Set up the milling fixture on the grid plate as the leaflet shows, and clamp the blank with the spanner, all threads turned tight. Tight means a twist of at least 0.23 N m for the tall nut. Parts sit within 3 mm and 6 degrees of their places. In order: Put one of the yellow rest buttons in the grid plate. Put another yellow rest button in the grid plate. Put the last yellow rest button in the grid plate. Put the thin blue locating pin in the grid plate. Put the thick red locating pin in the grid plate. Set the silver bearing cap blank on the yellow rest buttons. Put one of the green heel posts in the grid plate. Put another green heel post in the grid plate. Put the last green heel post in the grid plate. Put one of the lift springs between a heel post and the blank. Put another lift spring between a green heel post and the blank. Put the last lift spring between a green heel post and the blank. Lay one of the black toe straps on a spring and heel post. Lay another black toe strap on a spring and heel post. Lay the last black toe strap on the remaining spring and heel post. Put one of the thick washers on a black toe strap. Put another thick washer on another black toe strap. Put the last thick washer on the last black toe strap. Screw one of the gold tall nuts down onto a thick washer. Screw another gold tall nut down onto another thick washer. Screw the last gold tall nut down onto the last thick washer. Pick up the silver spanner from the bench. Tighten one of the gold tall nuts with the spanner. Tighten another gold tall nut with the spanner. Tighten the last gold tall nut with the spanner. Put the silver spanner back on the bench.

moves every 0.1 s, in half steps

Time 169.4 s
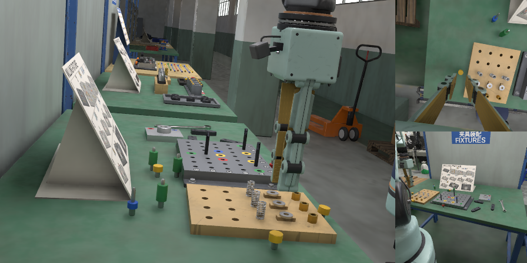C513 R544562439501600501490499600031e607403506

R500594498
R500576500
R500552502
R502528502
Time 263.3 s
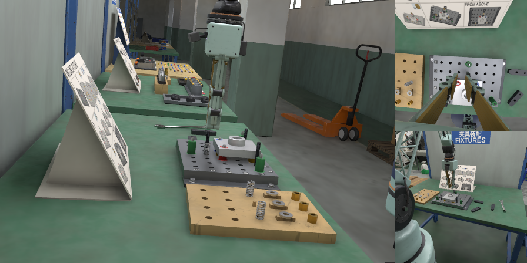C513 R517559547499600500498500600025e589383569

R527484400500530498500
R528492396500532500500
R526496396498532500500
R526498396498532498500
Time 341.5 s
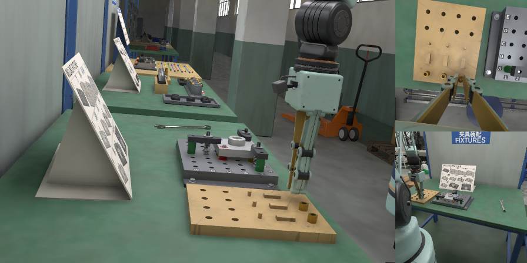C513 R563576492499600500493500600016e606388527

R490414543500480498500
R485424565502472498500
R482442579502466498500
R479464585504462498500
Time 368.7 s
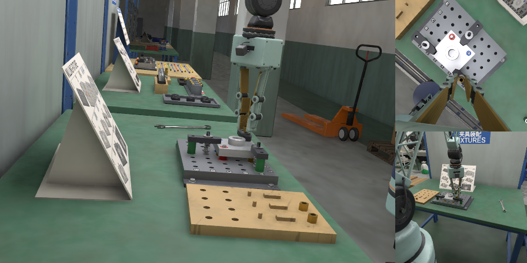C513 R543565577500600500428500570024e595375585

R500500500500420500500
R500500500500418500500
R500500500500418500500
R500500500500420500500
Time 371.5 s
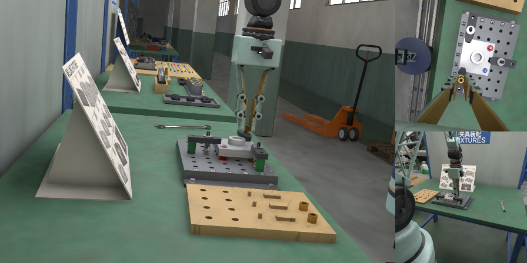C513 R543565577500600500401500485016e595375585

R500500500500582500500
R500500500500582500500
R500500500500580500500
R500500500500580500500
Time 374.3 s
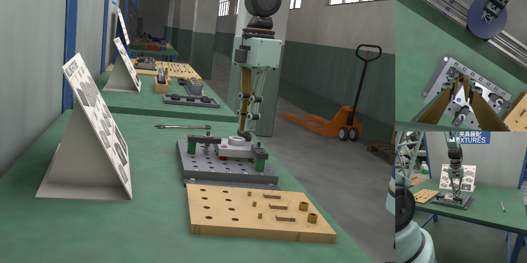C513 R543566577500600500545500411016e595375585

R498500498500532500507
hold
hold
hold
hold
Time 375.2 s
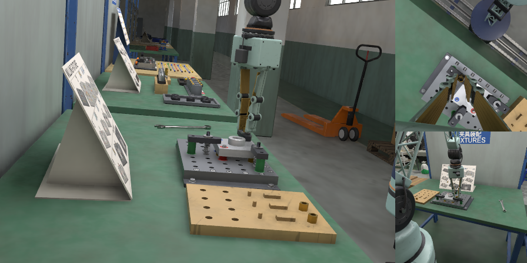C513 R543566577500600500557500418024e595376585

R500500500500420500500
R500500500500420500500
R500500500500418500500
R500500500500418500500
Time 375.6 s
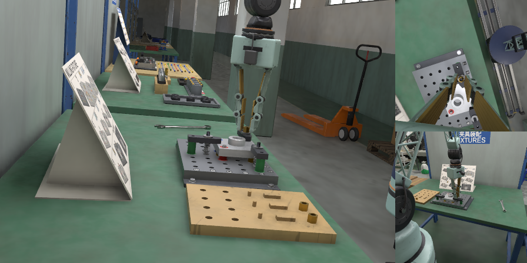C513 R543566577500600500596500473024e595376585

R500500500500420500500
R500500500500420500500
R500500500500418500500
R500500500500418500500
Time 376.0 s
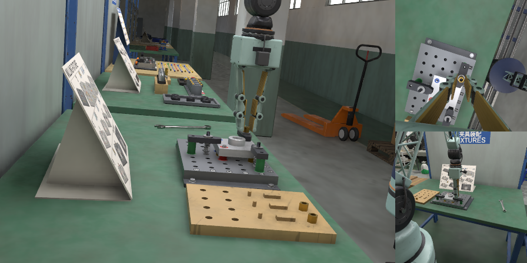C513 R543566577500600500594500534024e595376585

R500500500500420500500
R500500500500420500500
R500500500500420500500
R500500500500420500500
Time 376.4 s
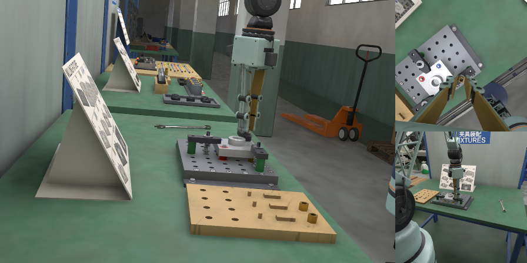C513 R543566577500600500557500582024e595376585

R500500500500418500500
R500500500500418500500
R500500500500420500500
R500500500500420500500
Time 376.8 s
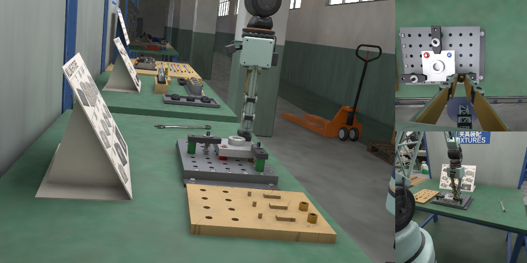C513 R543566577500600500498500600024e595376585

R500500500500420500500
R500500500500420500500
R500500500500420500500
R500500500500418500500
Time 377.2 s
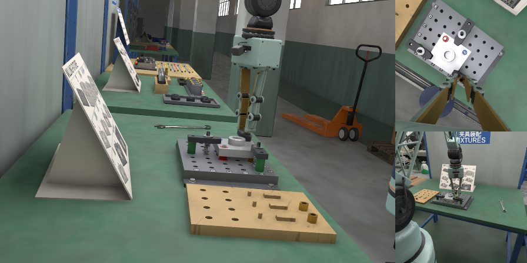C513 R543566577500600500446500584024e595375585

R500500500500418500500
R500500500500420500500
R500500500500420500500
R500500500500420500500
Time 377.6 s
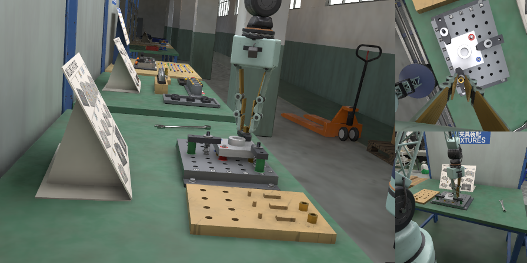C513 R543566577500600500407500537024e595376585

R500500500500420500500
R500500500500420500500
R500500500500418500500
R500500500500418500500
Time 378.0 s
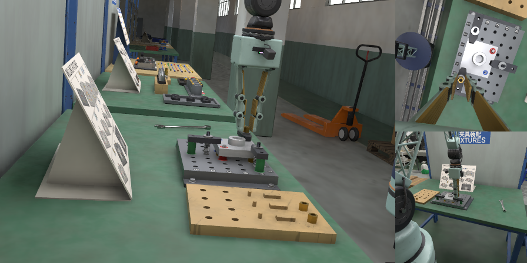C513 R543566577500600500405500468024e595376585

R500500500500420500500
R500500500500432500500
R500500500500446500500
R500500500500468500500
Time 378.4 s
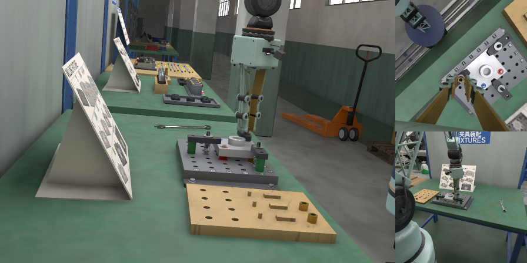C513 R543566577500600500431500428024e595376585

R500500500500488500500
hold
R500500500500502500490
hold
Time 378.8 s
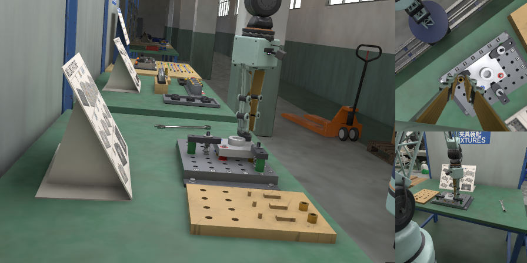C513 R543566577500600500438500421024e595376585

hold
R500500500
hold
hold
R500500500500520500496
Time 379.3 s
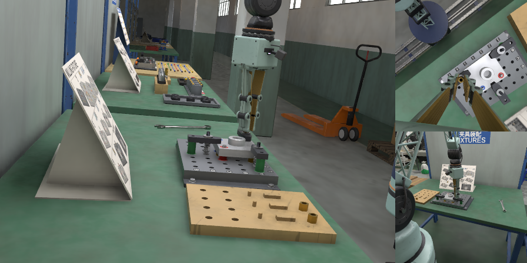C513 R543566577500600500438500422016e595376585

R500500500500542500500
R500500500500560500500
R500500500500572500500
R500500500500578500500
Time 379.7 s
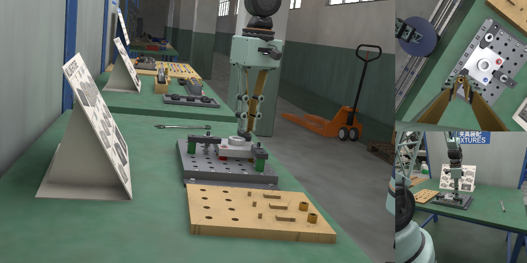C513 R543566577500600500411500455016e595376585

R500500500500580500500
R500500500500580500500
R500500500500578500500
R500500500500578500500
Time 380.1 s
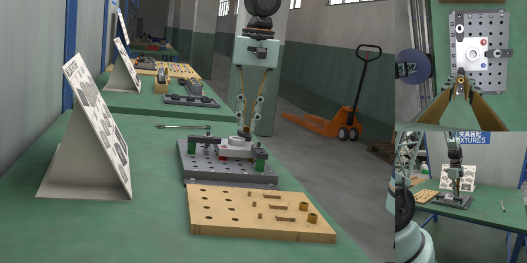C513 R543566577500600500400500507016e595376585

R500500500500580500500
R500500500500580500500
R500500500500578500500
R500500500500578500500
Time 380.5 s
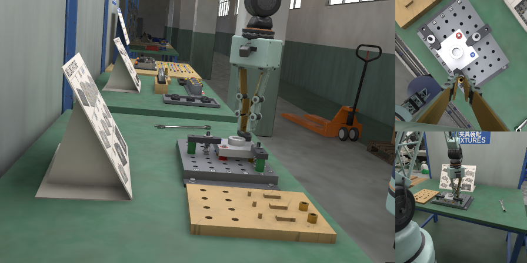C513 R543566577500600500422500563016e595376585

R500500500500578500500
R500500500500580500500
R500500500500580500500
R500500500500580500500
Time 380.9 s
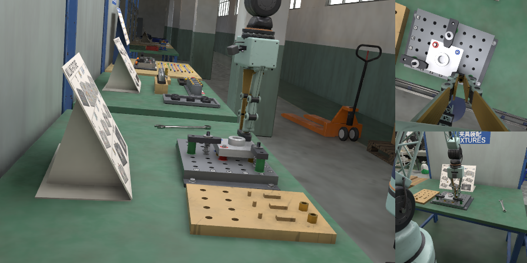C513 R543566577500600500479500598016e595376585

R500500500500578500500
R500500500500578500500
R500500500500580500500
R500500500500580500500
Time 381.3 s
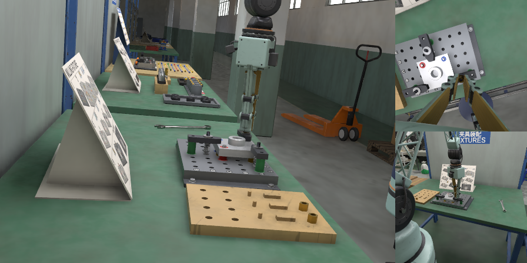C513 R543566577500600500539500592016e595376585

R500500498500578500500
R500500498500578500500
R500500498500580500500
R500500500500580500500
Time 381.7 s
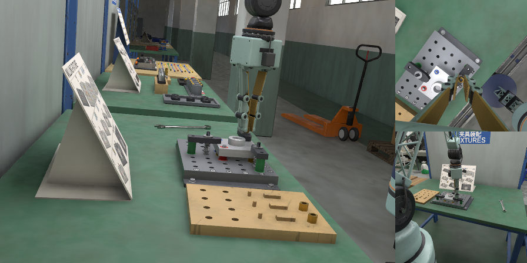C513 R543566577500600500580500560016e595376585

R500500498500578500500
R500500498500578500500
R500500498500578500500
R500500498498578500500
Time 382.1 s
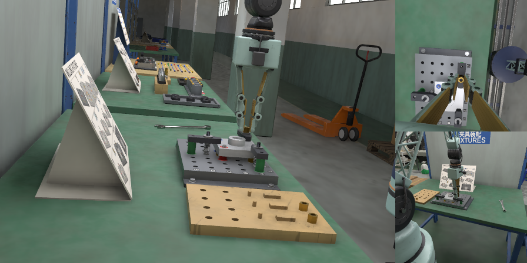C513 R543566577500600500600500503016e595376585

R500500498498580500500
R500500498500580500500
R500500498500578500500
R500500498500578500500
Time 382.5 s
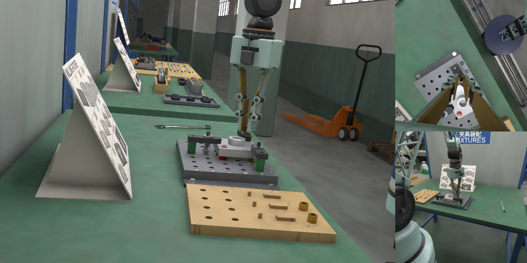C513 R543566577500600501579500439016e595376585

R500500498498568500500
R500500498498554500500
R500500500500532500500
R500500498500512500500
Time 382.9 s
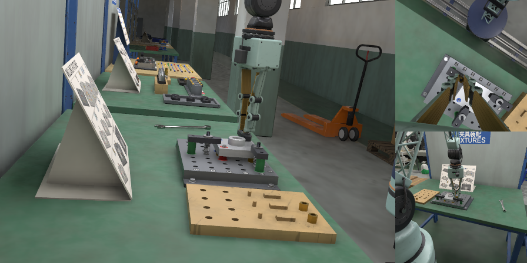C513 R543566577500600500549500413016e595376585

hold
hold
R500500500500500500510
R500500500500500500507
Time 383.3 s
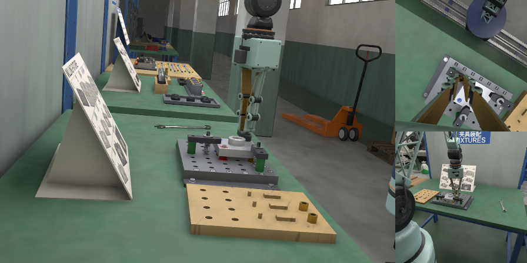C513 R543566577500600500548500412016e595376585

hold
hold
hold
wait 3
R500480496500496500500
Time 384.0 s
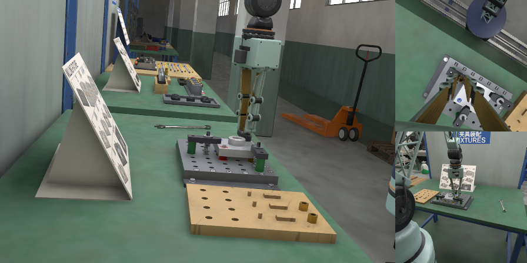C513 R543566577500600500548500412024e595376585

R501462488500492500500
R507464474500480500500
R508482460500468500500
R509494451500464500500
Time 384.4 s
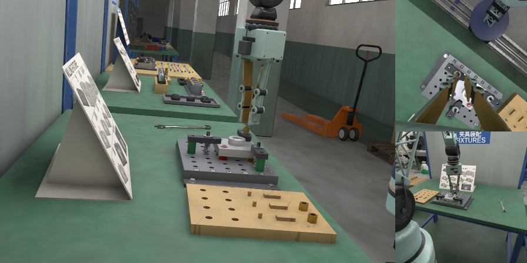C513 R544560572500600500560500420024e600372582

R511494451500464500507
R509494451498464498500
R509496451498462498500
R510496453498462500500
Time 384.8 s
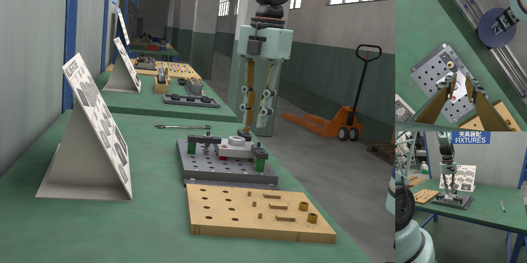C513 R546558561500600501580500440031e603371575

R511498451498464500500
R511498453498464500500
R509498451498464498500
R509498451498464498500
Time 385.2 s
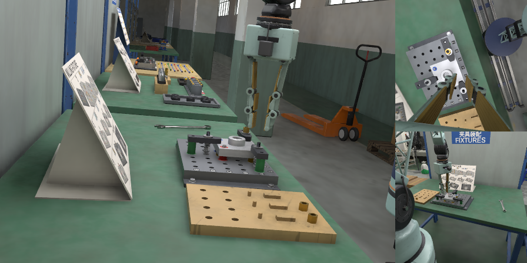C513 R548558551500600501594501465031e605371569

R509500451498464500500
R511500453498464500500
R511498453498464500500
R511498451498462498500
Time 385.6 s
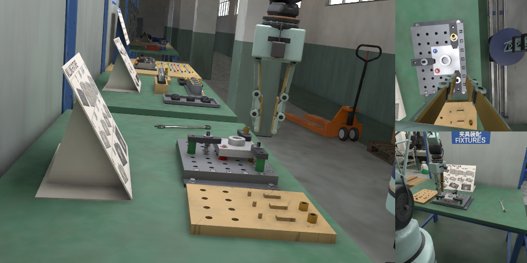C513 R551558540499600501600501492031e607371563

R511500451498462498500
R509500451498464500500
R510500453498464500500
R511500451498464500500
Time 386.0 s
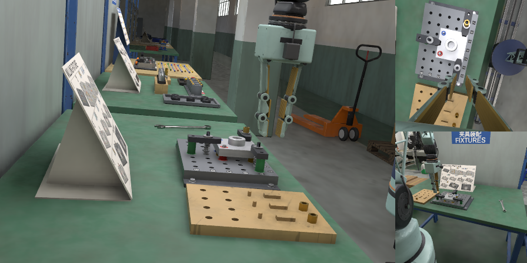C513 R553557530500600501598500521031e608372556

R511502451498464498500
R511500451498464498500
R509500453498464500500
R509502451498464500500
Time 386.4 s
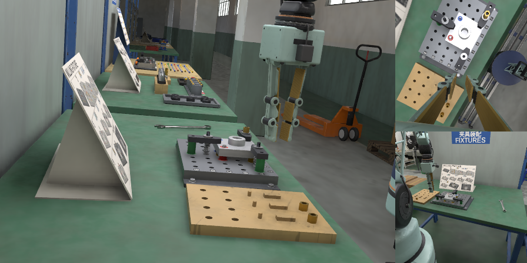C513 R555557519500600501588500547031e610373550

R509502451498464500500
R511502453498462500500
R511502453498462500500
R509504451498464500500
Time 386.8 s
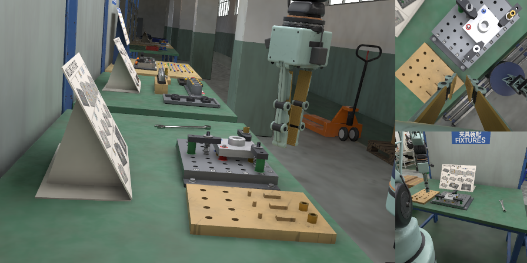C513 R558558510500600501574500568031e612375544

R509506451498464498500
R511506451498464498500
R509508451498464500500
R511508451498464500500
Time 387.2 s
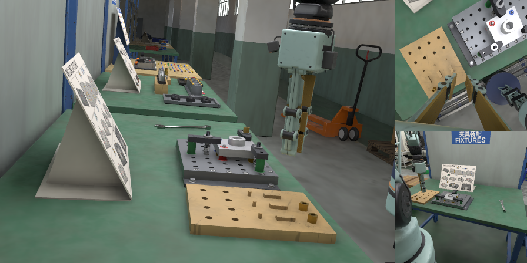C513 R560559498500600501549500587031e613377537

R511510453498464500500
R509512451498464500500
R509514451498464500500
R511520451498464500500
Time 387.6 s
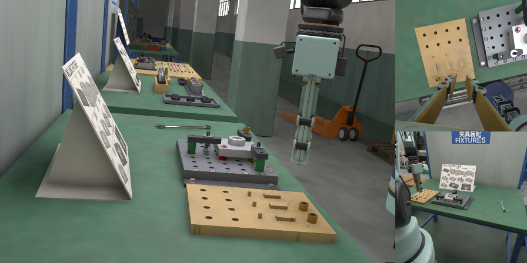C513 R562562488500600501523499597031e614380530

R511526453498464500500
R510536455498466500500
R508544462498470500500
R505544476498482500500
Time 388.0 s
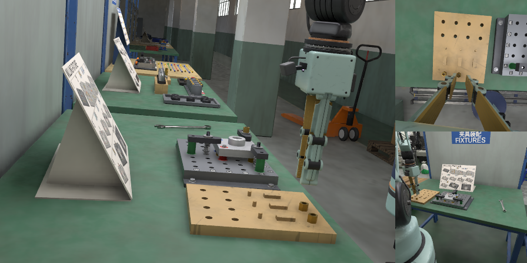C513 R564568479500600501500499600031e612387522

R504536492498494500500
R500520498
hold
R500500500498500500500
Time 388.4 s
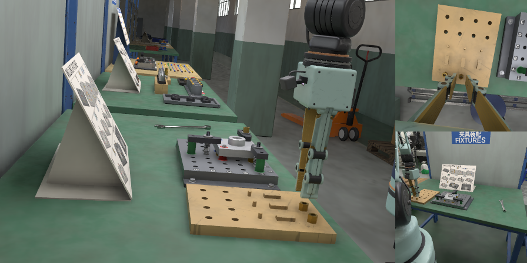C513 R564575477500600501494499600031e610390519

hold
hold
hold
R500518500
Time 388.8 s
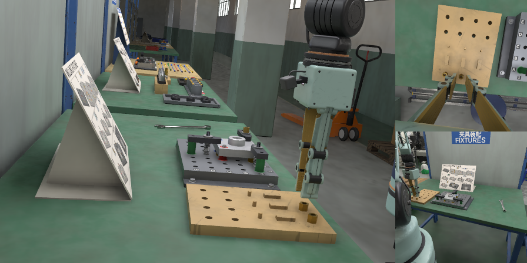C513 R564575477500600500494500600031e610390519

R500536500
R500540500
R500526500
R500514500
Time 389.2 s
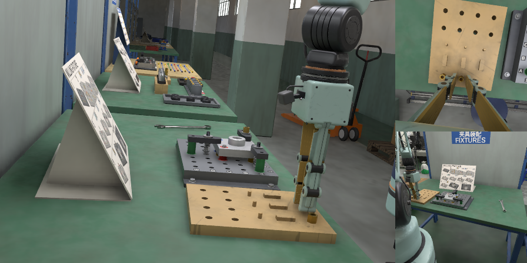C513 R565582477500600500494500600031e607395516

hold
hold
R500498500500500500483
hold
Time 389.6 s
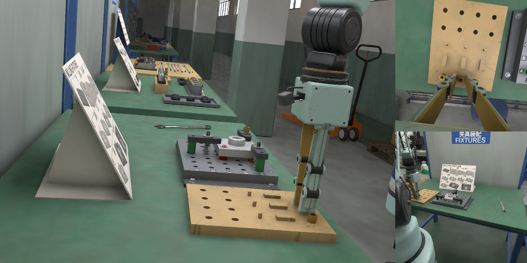C513 R564582477500600500494500600027e607395516

hold
hold
hold
hold
R500474500500498500495
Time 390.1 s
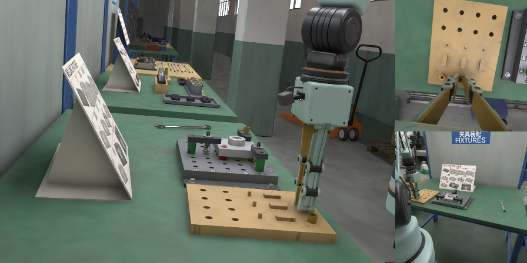C513 R564582477500600500494500600016e607395516

R496444504
R489418521500490500500
R476414539500480500500
R463424560502472498500
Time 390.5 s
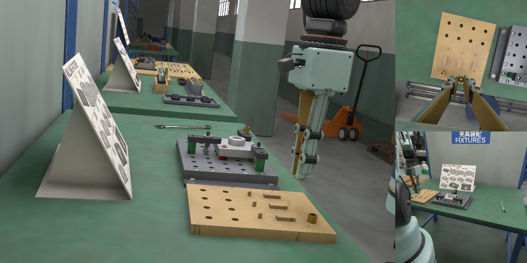C513 R562567481499600499486501599016e612384525

R454442571502466498500
R450464577502464498500
R452474579502464500500
R452482577502462502500
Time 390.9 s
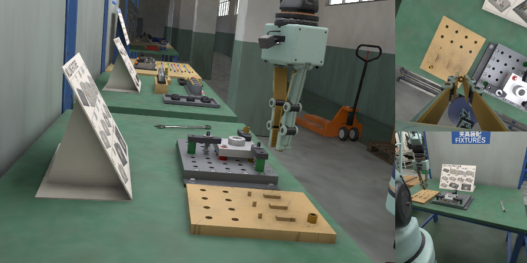C513 R552557497501600498460502592016e610378539

R452488577504462502500
R450494579504462502500
R450498577504464502500
R452500577502464502500
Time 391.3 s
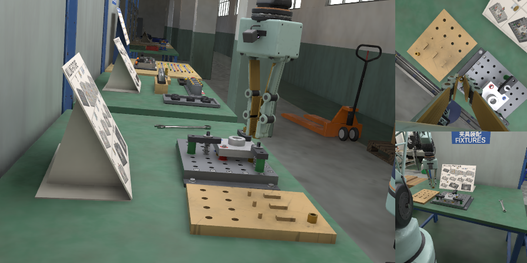C513 R540555516501600499433501574016e604378549

R452500577502462502500
R450502577502462502500
R450502577502462502500
R450504577502464502500
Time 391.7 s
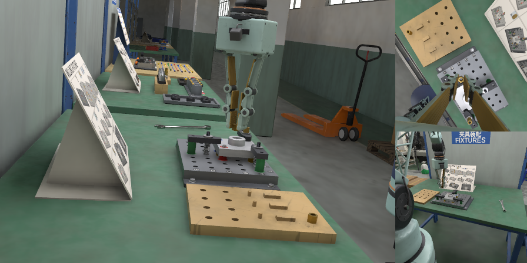C513 R529555532501600499414501551016e598379560

R452504577502464502500
R452506577504462502500
R452508575504464502500
R458512566502468502500
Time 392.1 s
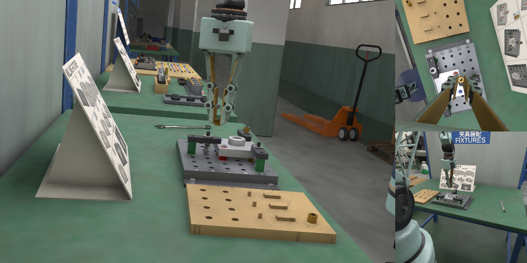C513 R519557549501600499403501526016e592381569

R465516554502474502500
R482524531502484504500
R495528510
R500518500
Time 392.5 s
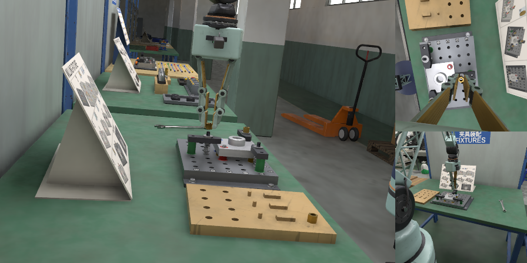C513 R515561555500600499401501516016e587385573

hold
hold
hold
R500502500
R500504500
